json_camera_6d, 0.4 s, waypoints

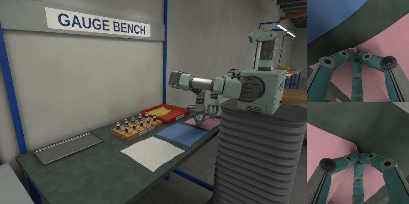R 475 112 1460, 0 96 26, 70 19 -69, 4, tips 0 -9 147, 8 7 147, -9 6 147. L 328 151 1319, 0 96 27, -70 -19 69, 5, tips 0 9 147, 8 -7 147, -8 -7 147. Base. Camera 1372, 0 -97 -26
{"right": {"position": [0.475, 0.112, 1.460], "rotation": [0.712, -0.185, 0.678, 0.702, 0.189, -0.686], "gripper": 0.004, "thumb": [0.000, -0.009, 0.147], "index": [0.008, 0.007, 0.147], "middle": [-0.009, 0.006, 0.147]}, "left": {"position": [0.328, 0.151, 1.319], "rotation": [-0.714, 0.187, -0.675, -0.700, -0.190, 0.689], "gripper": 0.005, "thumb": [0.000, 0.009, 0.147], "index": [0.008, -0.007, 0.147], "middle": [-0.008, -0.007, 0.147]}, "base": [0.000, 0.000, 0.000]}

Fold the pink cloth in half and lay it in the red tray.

{"right": {"position": [0.474, 0.090, 1.454], "rotation": [0.712, -0.185, 0.678, 0.702, 0.188, -0.686], "gripper": 0.000, "thumb": [0.000, -0.004, 0.144], "index": [0.008, 0.005, 0.147], "middle": [-0.008, 0.005, 0.147]}, "left": {"position": [0.328, 0.129, 1.313], "rotation": [-0.714, 0.187, -0.674, -0.700, -0.189, 0.689], "gripper": 0.000, "thumb": [0.000, 0.004, 0.144], "index": [0.009, -0.005, 0.147], "middle": [-0.008, -0.005, 0.147]}, "base": [0.000, 0.000, 0.000]}
